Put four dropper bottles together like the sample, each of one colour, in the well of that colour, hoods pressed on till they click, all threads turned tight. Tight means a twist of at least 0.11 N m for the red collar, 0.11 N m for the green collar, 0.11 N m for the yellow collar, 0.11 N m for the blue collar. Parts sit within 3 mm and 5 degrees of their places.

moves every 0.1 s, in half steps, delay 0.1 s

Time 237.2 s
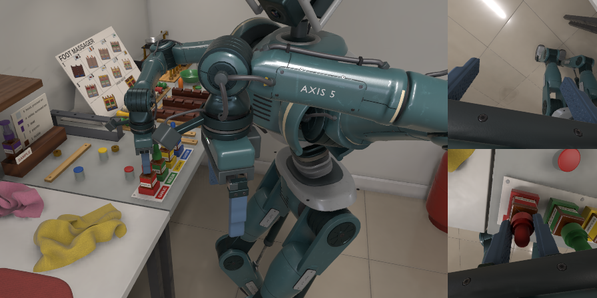C533 R447670488500600501484499599029e455610562 L501600366500600500476500597110e575558356

R500500500500588500500
R500500500500602500500
R500500500500604500500
R500500500500604500500e502506501
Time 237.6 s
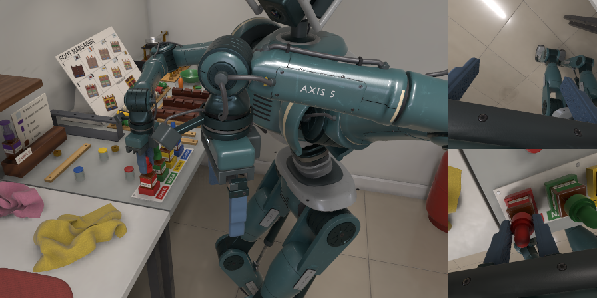C533 R447670488500600501552499585029e456613562 L501600366500600500476500597110e575558356

R500500500500604500500
R500500500500604500500
R500500500500604500500
R498500499500604500500
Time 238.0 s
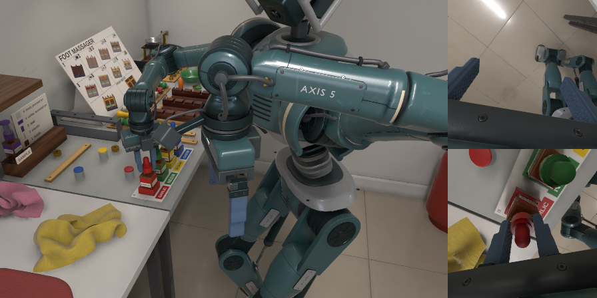C533 R447670488501600501597499525029e456615562 L501600366500600500476500597110e575558356

R498500499500604500500
R498500499500604503500
R500500500500604503500
R500500500499604502500
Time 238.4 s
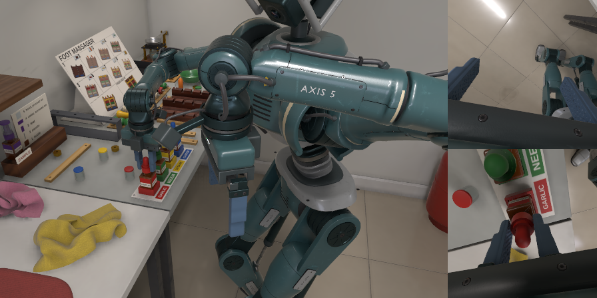C533 R447670488500600501587500450029e457618561 L501600366500600500476500597110e575558356

R500500500500604500500
R498500499500604500500
R498500499502604501500
R500500500502604501500e503510500
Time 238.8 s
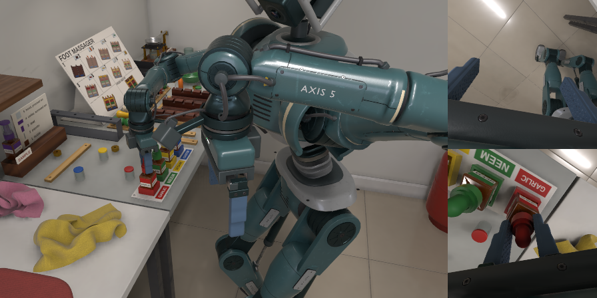C533 R447670488500600501527501404029e458621561 L501600366500600500476500597110e575558356

R500500500500604500500
R500500500500604500500
R500500500500604500500
R500500500500604500500
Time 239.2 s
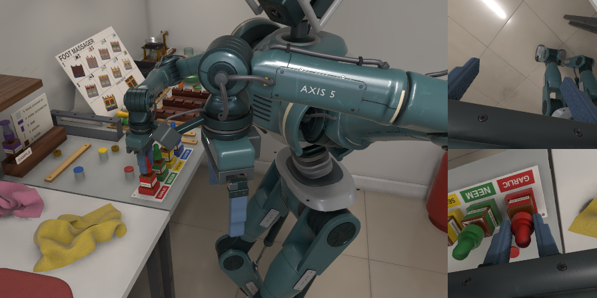C533 R447670488500600501452501412029e459624561 L501600366500600500476500597110e575558356

R500500500500598500500
R500500500502580501500
R500500500500554500500
R500500500499528502500
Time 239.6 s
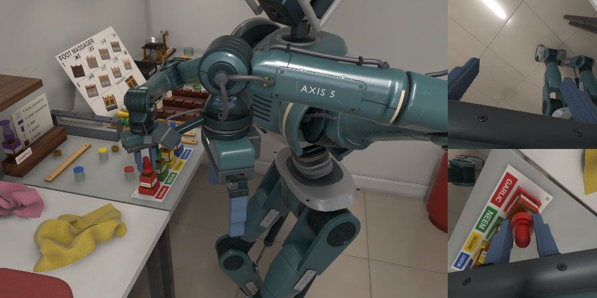C533 R447670488500600501412501452029e460627560 L501600366500600500476500597110e575558356

hold
hold
R498500499500502500514
hold
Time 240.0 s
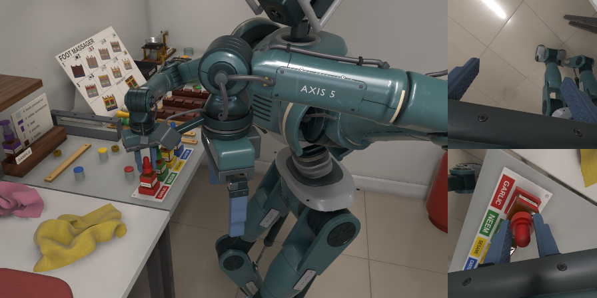C533 R447670488500600501410500456031e461628560 L501600366500600500476500597110e575558356

hold
hold
hold
R502490501
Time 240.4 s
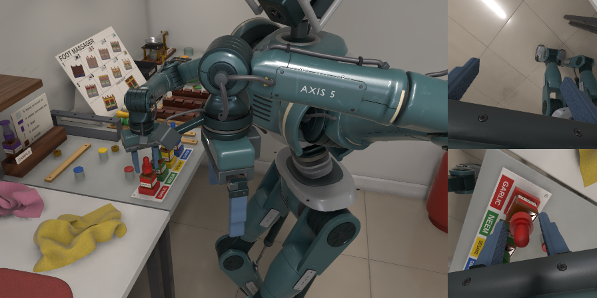C533 R446670488500600501410500456043e460628560 L501600366500600500476500597110e575558356

R502476501
R496456505e489474501
R491442508e482452506
R476454524e489452520
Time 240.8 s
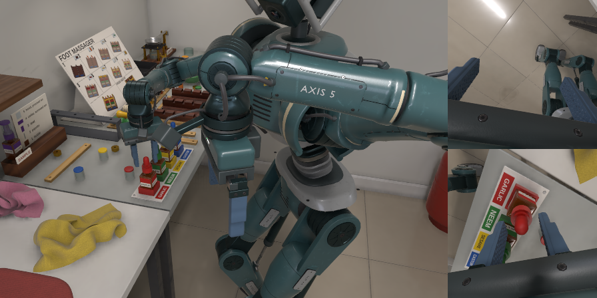C533 R446662489500600501410500456043e458622560 L501600366500600500476500597110e575558356

R457480540
R442516556
R436544561500498500500
R445566553
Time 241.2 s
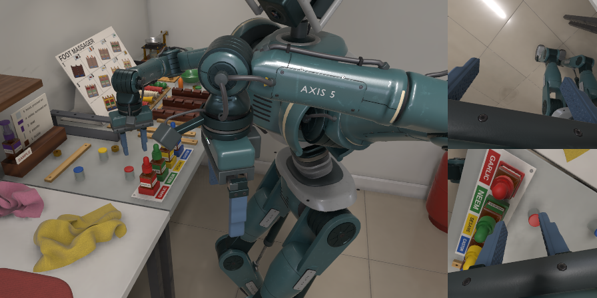C533 R434663499500600501410500456043e461619568 L501600366500600500476500597110e575558356

R460574537
R478562521500500500500
R494544508
R499522502
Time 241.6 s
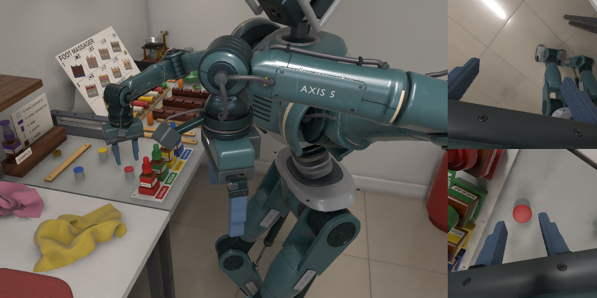C533 R429677505501600501410501456043e463622570 L501600366500600500476500597110e575558356

hold
R501500498
R501500498
R500502500
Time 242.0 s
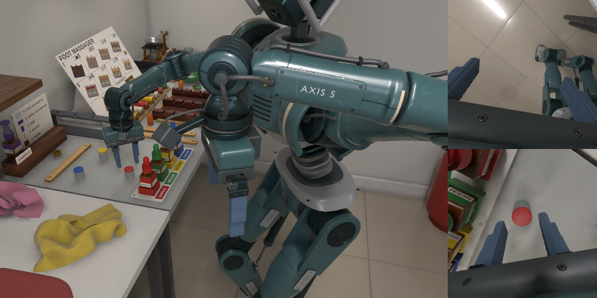C533 R429677504500600501410501456043e464623570 L501600366500600500476500597110e575558356

R500512500
R501524498
R501534498
R500538500
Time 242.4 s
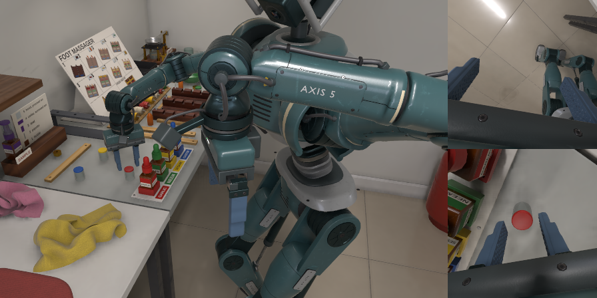C533 R429682504500600501410501456043e464625570 L501600366500600500476500597110e575558356

R500530500
R500518500
R500506500
hold
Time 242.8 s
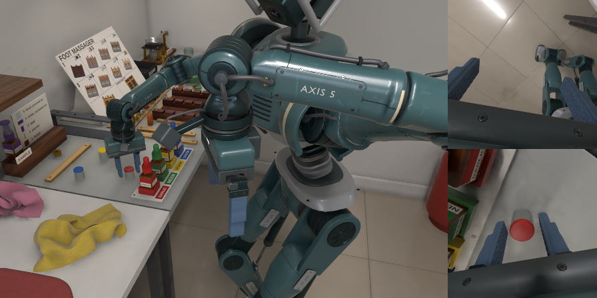C533 R429686504500600501410501456043e465626569 L501600366500600500476500597110e575558356

R500500500500500500480
hold
hold
hold
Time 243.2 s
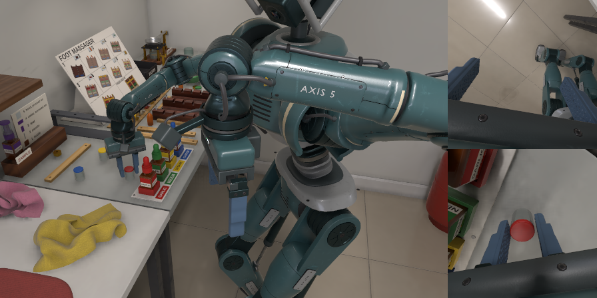C533 R429687504500600501410501455029e465626569 L501600366500600500476500597110e575558356

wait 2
R500500500500500500494
R500490500
R500476500
R500452500
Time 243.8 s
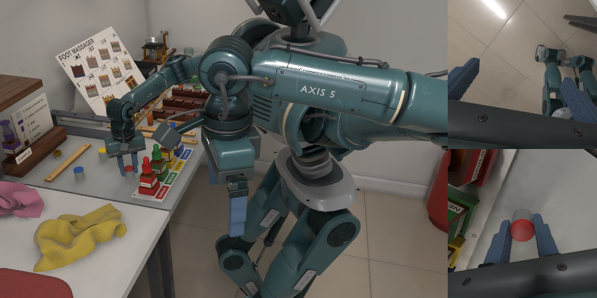C533 R429684504500600501410501456029e464625570 L501600366500600500476500597110e575558356

R500428500
R500408500
R500398500503500500500
R507402495504500501500
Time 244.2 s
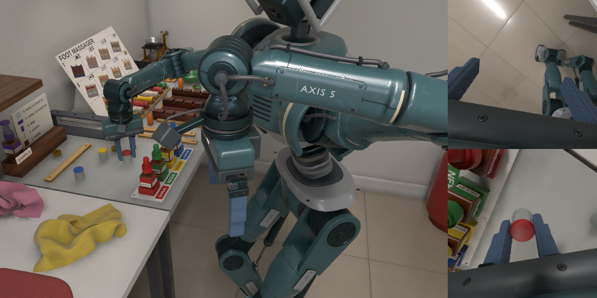C533 R429666504500600501410501456029e462619570 L501600366500600500476500597110e575558356

R517414485506500502500e479456488
R536440465507500503500e473452476
R555466444507500503500e470458463
R563488438507500503500e471470453
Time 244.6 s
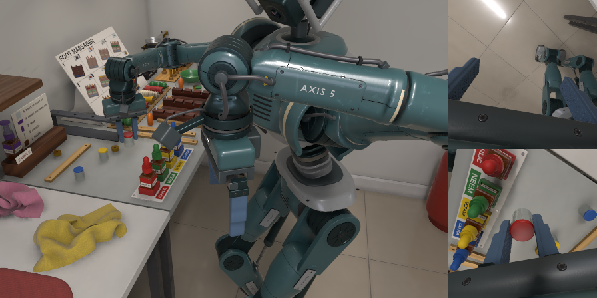C533 R436652497497600506410500456029e457610565 L501600366500600500476500597110e575558356

R560500441506500502500e473474450
R546508455504500501500e481486459
R528510474503500500500e490496474
R514508488
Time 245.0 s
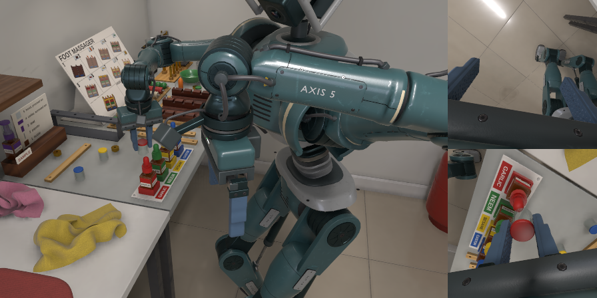C533 R446653488496599510410501456029e453606557 L501600366500600500476500597110e575558356

hold
hold
hold
R498516499500508500500
R500530497500516500500
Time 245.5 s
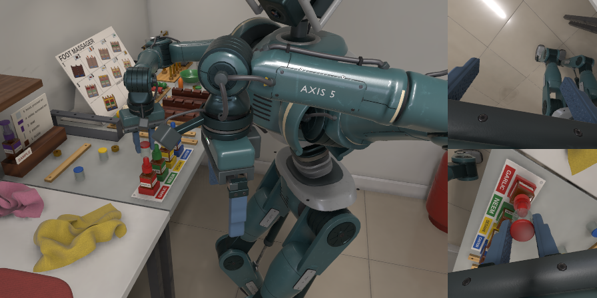C533 R447653487496599510410501456029e452607556 L501600366500600500476500597110e575558356

R500534497500518500500
R498530499500516500500
R499520502
R499510502502500501500
